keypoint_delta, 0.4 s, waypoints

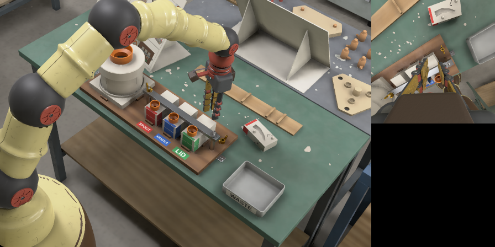R 158 1192 1116, -1 100 1, 35 1 -94, 29. Camera 1316, 5 75 66, 100 -6 0

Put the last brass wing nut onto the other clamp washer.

R544540476487500489517500507
